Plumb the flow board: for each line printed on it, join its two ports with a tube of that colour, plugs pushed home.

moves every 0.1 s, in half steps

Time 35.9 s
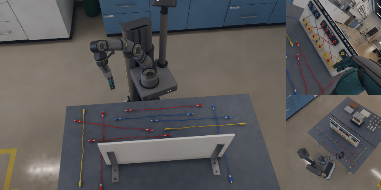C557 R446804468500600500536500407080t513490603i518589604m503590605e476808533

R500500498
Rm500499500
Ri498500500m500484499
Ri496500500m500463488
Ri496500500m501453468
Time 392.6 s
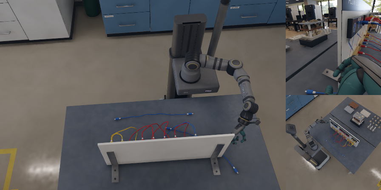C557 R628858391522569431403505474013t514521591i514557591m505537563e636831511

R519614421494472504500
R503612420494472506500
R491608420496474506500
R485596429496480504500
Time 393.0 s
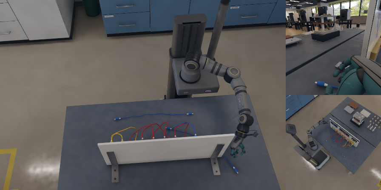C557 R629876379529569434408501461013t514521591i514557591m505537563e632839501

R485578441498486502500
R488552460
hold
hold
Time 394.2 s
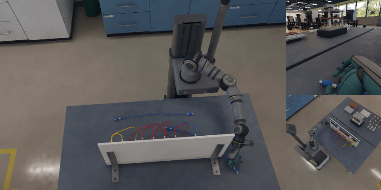C557 R627886369533568435411500455013t514521591i514557591m505537563e625845491

R491528470
R493534482
R496532494
R498526498
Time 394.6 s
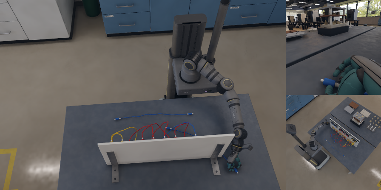C557 R626891366533568435411500455013t514521591i514557591m505537563e621847486

hold
hold
hold
Rt500503500i500497500
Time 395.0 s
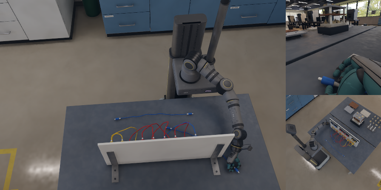C557 R626893366533568435411500454013t514521591i514557591m505537563e620849486

R498500500t501505500i501495500
hold
Rt500499500i500495500
Ri500495500
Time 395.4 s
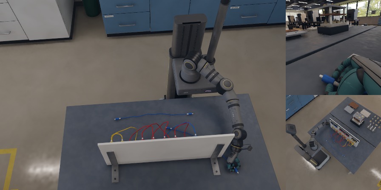C557 R626893366533568435411500454008t515524591i515552592m505537563e620849486

Ri500495500
Ri501495500
Rt500499500i501495500
Ri501495500
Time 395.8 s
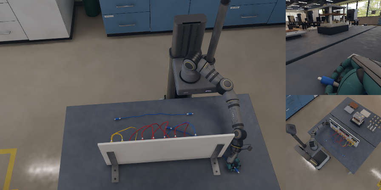C557 R626893366533568435411500454007t514522591i516546592m505537563e620849486

Rt500504499i500497499m500500499
Rt501511496i501493495m500500498
Rt502517493i503488491m500500497
R498496500t502517492i503486490
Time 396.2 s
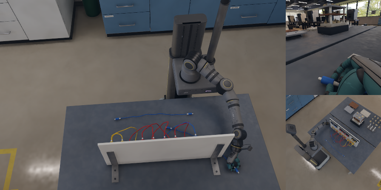C557 R626893366533568435411500454004t515525590i516546592m505537561e620849486

R498484500m500500497
R498468500e508492506
R498444500t502516492i503485490m500500497e514476507
R498430500
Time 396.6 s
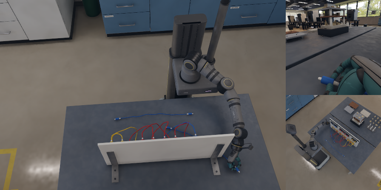C557 R626888366533568435411500454004t515525591i516546592m505538559e621847487

R498440500
Rt502517491i503484489m500500497
hold
hold
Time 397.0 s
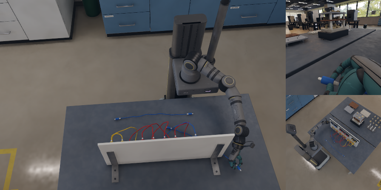C557 R626882366533568435411500454003t514526591i516546592m505538556e623843487

Rm500500498
hold
hold
Rm500500498
R498498500
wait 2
R521488515498498500500
R545476530498494500500
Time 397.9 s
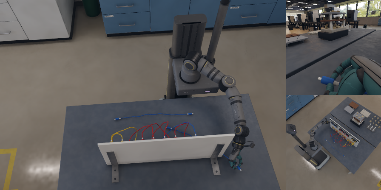C557 R627881366533568435411500454003t514526591i516546592m505538553e623843488

R576464549498490502500
R595458560496484502500
R607458570494474504500
R611460577494464504500e546468582
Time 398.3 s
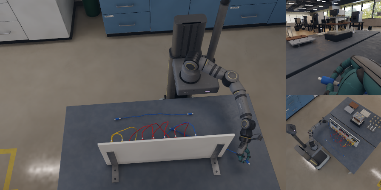C557 R641875375538567436415498447003t514526591i516546592m505538553e630840497

R612464583494458504500e542458586
R610466589494458504500e534452587
R604462596494464504500e528456591
R594456602494470502500e522460595
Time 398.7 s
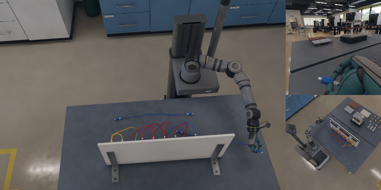C557 R659870389549566444429494430003t514526591i516546592m505538553e636833511

R578442605494480502500e516468601
R561426608494490502500
R536408605494496502500
R518394599494502502500
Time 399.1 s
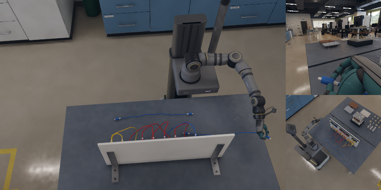C557 R670859406553565446435490425003t514526591i516546592m505538553e638828527

R500382590496506502500
R489376583496512502500
R479370573496516500500
R473366565496522500500
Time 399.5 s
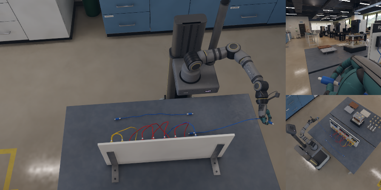C557 R670841419550564442432487428003t514526591i516546592m505538553e636824540

R468362557496526500500e491490532
R464360552496530502500e495488514
R464358546498532502500e496480498
R464358542498532500500e497470484
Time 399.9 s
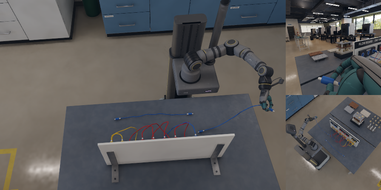C557 R665819428541563434423486438003t514526591i516546592m505538553e635821544

R464356538498532500500
R465356535498532500500
R467356535498532502500
R467356535498532500500
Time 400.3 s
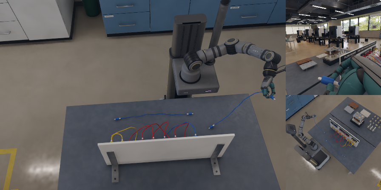C557 R660796434529563428413485453003t514526591i516546592m505538553e634814540

R466358537498530500500
R464360540498528500500
R456374546500528500500
R446394552500526500500
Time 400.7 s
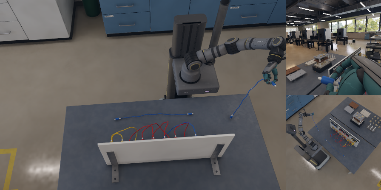C557 R654774441517562424407485467003t514526591i516546592m505538553e630803530

R436438557500524498500e479464513
R428482559500522498500e489488563
R430522549502518498500
R433548535502516500500
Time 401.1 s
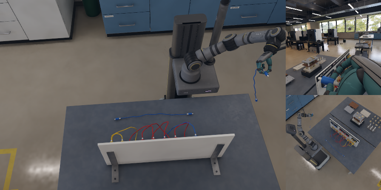C557 R644768450508562422403486479003t514526591i516546592m505538553e627799536

R440572505502516500500
R443592480504516498500
R442608460504514496500
R440618450504512496500
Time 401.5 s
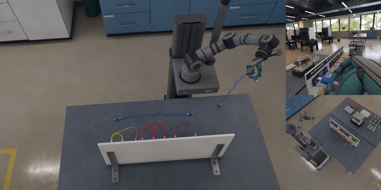C557 R635781449502563423402487487003t514526591i516546592m505538553e630806544

R438622445504512496500
R438624443506512496500
R436626443506510496500
R436626443506510496500
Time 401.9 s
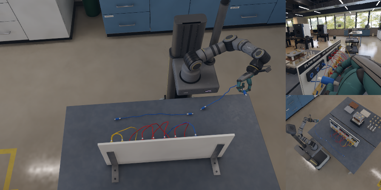C557 R625800440499565424401490492003t514526591i516546592m505538553e633813545

R436624443506510496500
R434622443506510496500
R433622441506508496500
R431622441506508494500
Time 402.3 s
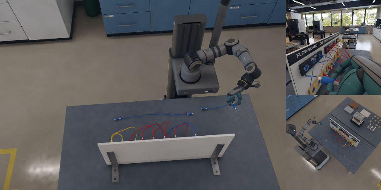C557 R615820431497567426400492497003t514526591i516546592m505538553e635818542

R429620441506506494500
R432612443506504494500
R448582460
R469546477
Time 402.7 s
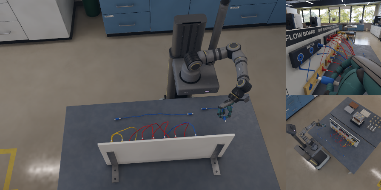C557 R605838422497570428400495500003t514526591i516546592m505538553e636821535

hold
hold
hold
hold
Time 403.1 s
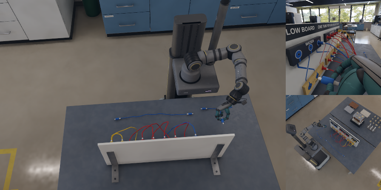C557 R604841422497570429400495500003t514526591i516546592m505538553e637821535

hold
R475534479502500498500
R452570460504500496500
R430598445506500496500
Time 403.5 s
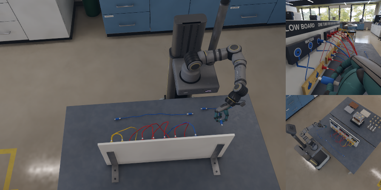C557 R601845419498570429400496500003t514526591i516546592m505538553e637821532

R419606439506500496500
R413606438506500494500
R411604436506500494500e488504404
R409596438e482508401
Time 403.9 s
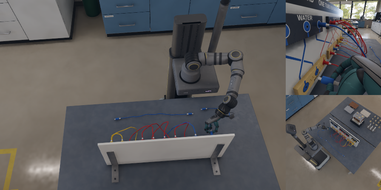C557 R588861410499573431400499500003t514526591i516546592m505538553e636822519

R409586442e476512401
R420568449502500498500
R432552459
R455530474
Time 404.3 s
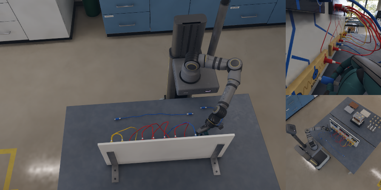C557 R576874401500574433400500500003t514526591i516546592m505538553e633823505

hold
R490504494
hold
hold
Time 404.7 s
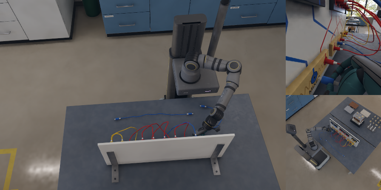C557 R573876399500574433400500500003t514526591i516546592m505538553e631823502

R498500500
hold
hold
hold
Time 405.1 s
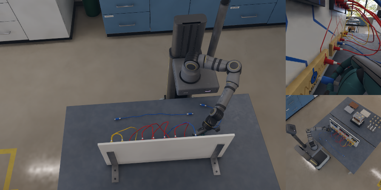C557 R573876399500574433400500500003t514526591i516546592m505538553e631823502

hold
R498502494
R497502486
R499502484
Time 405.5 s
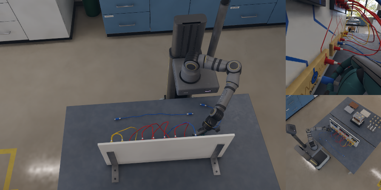C557 R573876399500574433400500500003t514526591i516546592m505538553e631823501

R499502484
R499500486498502500500
R499500488
hold
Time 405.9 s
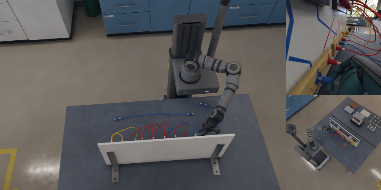C557 R573876397500574432400500501003t514526591i516546592m505538553e631825500

hold
hold
hold
hold
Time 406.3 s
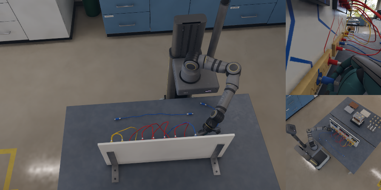C557 R573876396499573432400500501003t514526591i516546592m505538553e631825500

R500500492496504500500t503519489i504481486
R502500490494508498500t505527481i507475476m500500501
R503500486492510498500t505530478i507473473
R503498484492512498500t506530477i508473472
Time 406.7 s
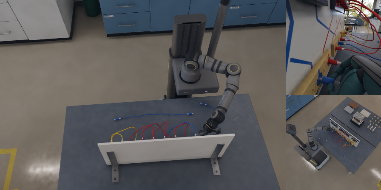C557 R573876396497571430400501505003t513527590i515547593m505538553e631828500

R503498482492512500500
R503500482492512500500m500500499
hold
R501500484
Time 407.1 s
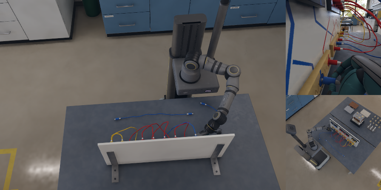C557 R573876395493569428401501511002t511528590i515548593m505538553e631832500

hold
hold
hold
R499500484498502500500
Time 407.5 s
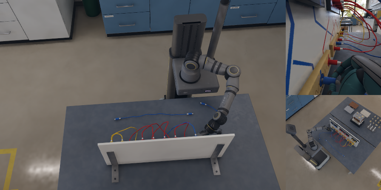C557 R573876395492569428401501511002t511529590i515548593m505538552e631833500

R499500482498504500500
R499500480498506500500
R501498478498508500500
R503498474
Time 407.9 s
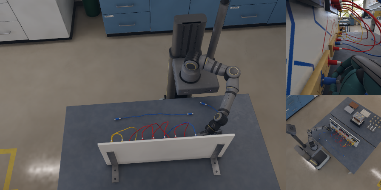C557 R574876394490568427401501515001t510529590i515548592m505538552e631835499

R503498474
R503500480
hold
hold
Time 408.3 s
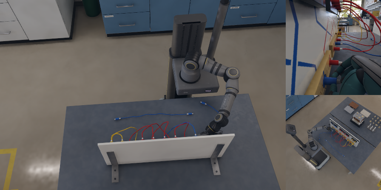C557 R573876393489568427401501516001t509529589i515548592m505538552e630836498

hold
R500500494498488500500
R496500506498478500500t510527480i507471475
R494500510500478500500t509521486i506477482m500500502
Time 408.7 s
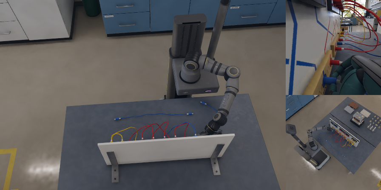C557 R573876394494567426400501510001t510529590i515548592m505538552e631834499

Rt506505497i502495495m500499507
Rt504493501i499509499
Rt503491501i498512499m500500506
Rt502490501i498512500m500501507
